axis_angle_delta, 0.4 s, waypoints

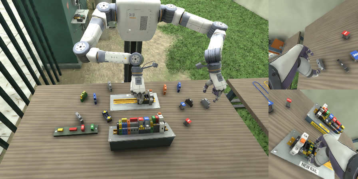R 591 -33 36, 1 1 -100, 100 0 1, 33, tips 13 14 124, 15 80 124, 6 45 63, -10 43 56, -22 41 51. L 646 354 92, 0 0 -100, -94 -33 0, 41, tips 15 -9 124, 15 -85 125, 6 -43 75, -10 -40 66, -21 -39 59. Base. Camera 1140 -158 693, -68 11 -72, 10 99 5

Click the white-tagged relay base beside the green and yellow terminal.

right position: 0.1 -0.2 -2.0; rotation: -0.33 0.94 0.01 1.0; gripper: 1.6; thumb: 0.8 5.7 -2.7; index: 0.9 -5.7 -2.7; middle: 0.0 0.0 0.0; ring: 0.0 0.0 0.0; little: 0.0 0.0 0.0
left position: -0.1 0.0 0.1; rotation: 0.01 -1.00 0.00 0.1; gripper: 4.0; thumb: 0.0 -0.1 0.0; index: 0.0 0.0 0.0; middle: 0.0 0.0 0.0; ring: 0.0 0.0 0.0; little: 0.0 0.1 0.0
base: 0.0 0.0 0.0
